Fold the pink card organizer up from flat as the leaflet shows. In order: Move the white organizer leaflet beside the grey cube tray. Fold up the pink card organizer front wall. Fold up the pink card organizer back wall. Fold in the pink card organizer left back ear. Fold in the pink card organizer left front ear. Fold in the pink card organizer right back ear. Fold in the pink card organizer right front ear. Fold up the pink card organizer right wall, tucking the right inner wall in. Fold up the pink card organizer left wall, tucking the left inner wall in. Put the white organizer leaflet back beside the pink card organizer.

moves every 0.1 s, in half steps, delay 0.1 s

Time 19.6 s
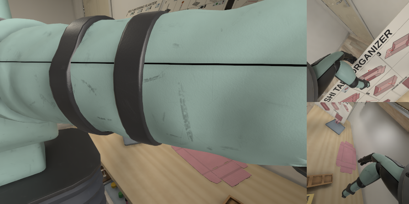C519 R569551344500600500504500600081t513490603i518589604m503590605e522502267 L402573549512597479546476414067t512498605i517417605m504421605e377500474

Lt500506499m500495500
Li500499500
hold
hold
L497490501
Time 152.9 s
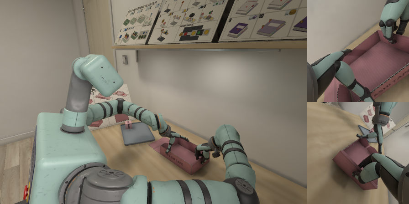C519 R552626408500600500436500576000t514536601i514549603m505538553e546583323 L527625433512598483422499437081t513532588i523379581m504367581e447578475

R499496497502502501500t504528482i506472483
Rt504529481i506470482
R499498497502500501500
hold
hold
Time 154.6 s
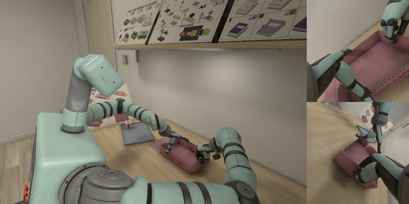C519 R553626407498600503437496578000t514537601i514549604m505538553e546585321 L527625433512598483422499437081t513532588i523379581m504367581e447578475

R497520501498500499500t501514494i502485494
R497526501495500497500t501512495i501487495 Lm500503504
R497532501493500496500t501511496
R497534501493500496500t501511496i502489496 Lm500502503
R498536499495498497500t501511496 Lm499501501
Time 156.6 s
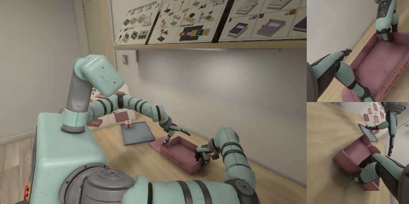C519 R552628408500600500436500577001t513529604i514548603m506538549e546584323 L525614436501600500410501455081t513531589i523379581m503371586e449570475

Rt500486501i499515502m500497506
Rt500487501i499514502m500499508
Rt500491500m500502508
Ri500504500m500502506
R498498499i500502500m500500506 L498496499
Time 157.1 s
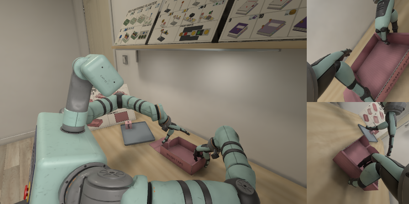C519 R552627408500600500436500577023t513515604i513563605m506537557e546583322 L525614436501600500410501457081t513531589i523379581m503374589e447570476

R498498499m499500506
Rm499500505 L498498499
R498494499m499501505 L492498511500516500500
R499482497m500501505 L479492534501546498500
R506478489 L471488545501560494500
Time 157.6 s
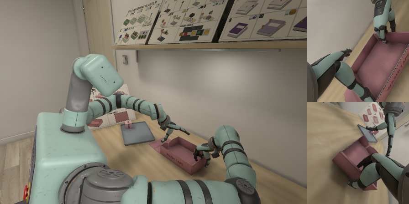C519 R552625408500600500437500577024t513514604i513565605m505536563e546583322 L524614438501600500406501466081t513531589i523379581m503374589e445570477

R514484478m500500499 L471486541501556494500
R525494463 L477490533500550496500
R534498455 L484498525498548495500
R538500452m500500499 L485504524497546496500
R535498453 L484506525499544497500
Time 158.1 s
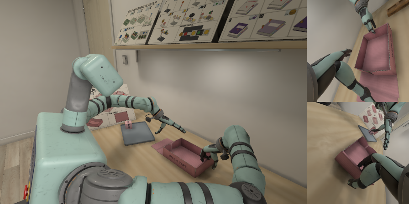C519 R559623399500600500437500577025t513514604i513565605m505537563e547581317 L518612447507600499401507516081t513531589i523379581m503374589e427573484

R530498457 L482506524499546497500
R522498469 L480506523499546497500
R510484485 L479506525497546496500
R493458505 L479506525497546496500
R472456530 L486512517497540496500
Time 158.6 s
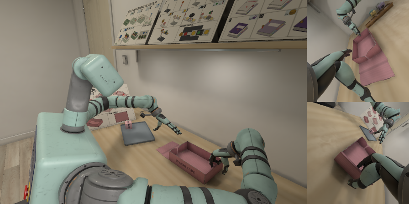C519 R565621392500600500437500577025t513514604i513565605m505537563e547581312 L513614454508599494417510555081t513531589i523379581m503374589e420577485

R454480555 L496520503496532495500
R444498570 L504526493496526495500
R440504572e495502554 L507528492494522494500
R452522554 L504520493496516495500
R476552523 L500508496499508497500
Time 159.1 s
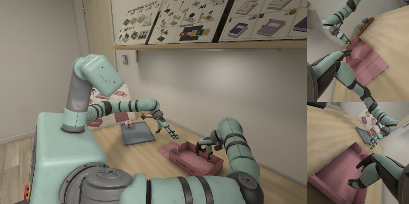C519 R552618408500600499436501577025t513514604i513565605m505537563e547578322 L514620455511599487436517575081t513531589i523379581m503374589e423584484

R492564502
R497556496
R499542497
R499530497
R499522497
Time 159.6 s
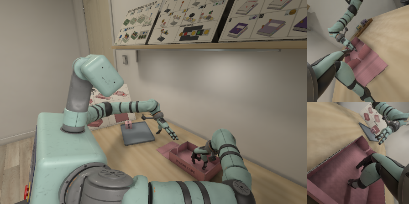C519 R550631410500600500436500577025t513513604i513565605m505537563e545586324 L514621455511598487438517576081t513531589i523379581m503374589e424586483

Ri500501500
Rt501500501
Ri500502501 L503500499
hold
Ri500503501 Lt500499501i499501502m500501501
Lt500496505i496508509m500520513
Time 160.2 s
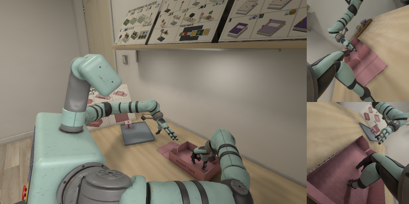C519 R550631410500600500437500577025t512513604i513564605m505537563e545587325 L513621454511598487438517576081t513531589i523379581m503374589e424586483

Ri500504501 Lt502490510i493518516m500559514
Rt501501501 Lt501484512i492525518m501581486
Lt501485509i494523514m502564462
Ri500505501 Lt499489505m502530462
Rt501500500 Li499507503
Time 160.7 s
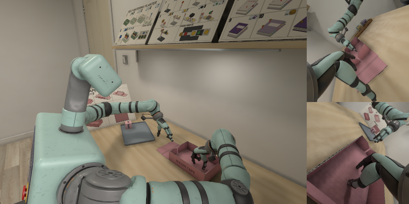C519 R550631410500600500437500577024t513513605i513564605m505537563e545587325 L513621454511598487438517576074t514517601i514404601m504457583e424586483

Lt499497501m500501493
hold
Ri499505500 L503502499498500499500t500494502i500506502
Ri499506500 L503512499t500490500i500510499
L505520498496500498500t500488495i500511495
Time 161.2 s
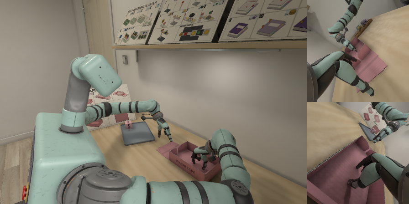C519 R550631410500600501437500577024t513513605i513564605m505537563e545587325 L513621454511598486438518576060t513510603i513412604m505463563e424587483

Rt501500500 L505522498496500498500t500488489i500511488
L504524497496500498500t500490488i500508489
Ri499506501 L505522496t500492499i500508498m500500499
L506522494t499499498i499500498m501500500
L506522494t500497498i500502499m501500500
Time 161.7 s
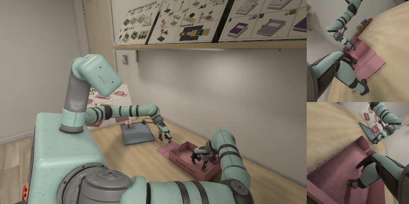C519 R550631410500600500436500577025t513513604i513564605m505537563e545587325 L515628453513598483438521576033t513492595i513430594m505463562e424591482

Ri499507500 L505516496t501487496i502512496m500500498
Lt500502498i500500498m499500500
L500502500t500500498i500500498
Rt501499501 L500500500t499506498i499493499m500500501
Ri499507501
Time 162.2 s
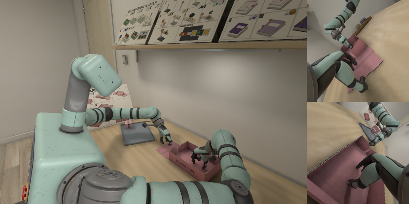C519 R550631410500600500436500577024t512514604i513565605m505537563e545587325 L515632453513598483438521576027t513488592i513434592m505463562e425593481

hold
hold
L504500502
Ri499508500
hold
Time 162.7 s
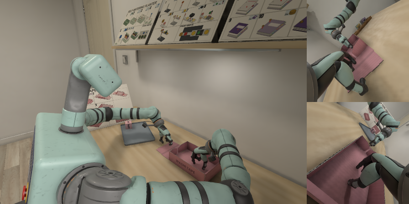C519 R550631410500600500436500577024t512514605i513565605m505537563e545587325 L515632453513598483438521576031t513491591i513430591m505463562e425593481

hold
Rt501498500 L505510496
L509518491
Rt502498500 L510512490
L511504488
Ri499509501 L511502488
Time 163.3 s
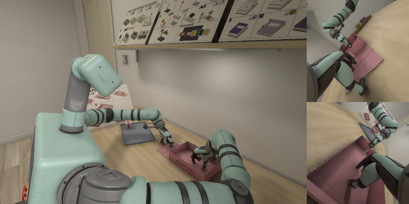C519 R550631410500600500436500577024t512514604i513565605m505537563e545587325 L517634452513598483438521576031t513491591i513430591m505463562e426595480

L508500489
Rt502498501 L508500489t500499500
L508496490
Ri499511500 L507494492t500497500
L507492492t500496499
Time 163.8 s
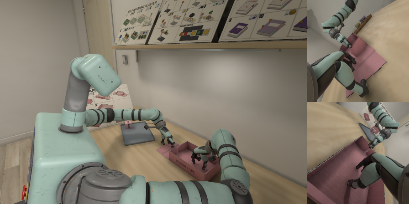C519 R550631410500600501436499577025t513513605i513563606m505537563e545587325 L518633450513598484438520576035t513494592i513430591m505463562e428595480

Rt502499500i499512500 L505486491t500495499
L505482491t499494498
Ri499512500 L508480489t499493498
Ri499513500 L509478487
L511478483t499492497
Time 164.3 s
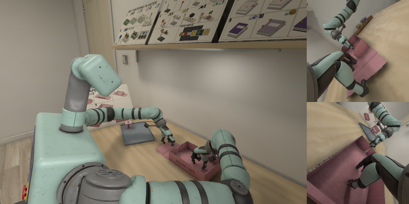C519 R550631410500600501436500577025t513513604i513564605m505537563e545587325 L518630450513598484438520576035t513495592i513430591m505463562e428593480

R500522496 L515478481t499492497
L518480476t499492497
Rt501499500i498514500 L522484473t499493497
Ri499513500 L522490473t499496498
Ri499513500 L519492478500500500500
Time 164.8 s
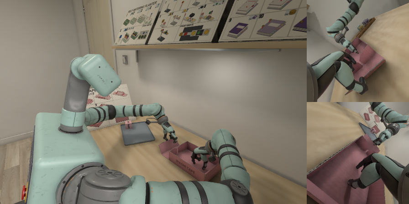C519 R550631410500600501436500577024t512514604i513565605m505537563e545587324 L521623446513598484438520576028t513487590i513430591m505463562e431590480

Rt502498501 L497480505502500501500t500501500e500480504
Rt502497501 L471470537507500504500t500503500
L448482563513500509500t500504501
Rt502496501i499511500 L436504579516500516500t500505501
Rt502495501 L436526584516500516500
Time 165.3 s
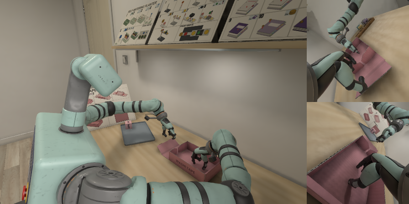C519 R550631409500600501436499577024t513515604i513567605m505537563e545587324 L517619451509599490437514577028t512487590i513430591m505463562e428584483

Ri499510500 L442540573514502512500
L464528544509500509500
Rt502495501 L489508517504500505500
Ri499509500
hold
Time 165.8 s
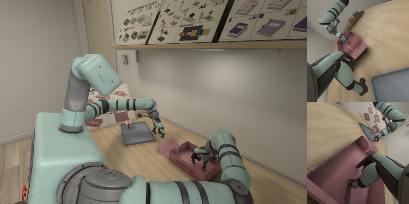C519 R550631410500600501436500577025t513514605i512567606m505537563e545587324 L504625466500600500437500577031t512491591i513430591m505463562e419582485

Ri499508500 L501500498i500500501
Lt501502503i499498504
Rt502495500i499507500 Lt502506509i499492510
Lt500513512i500485511
Ri500507500 Lt499516509i501487508
Ri500507500 Lt500512504i501491502
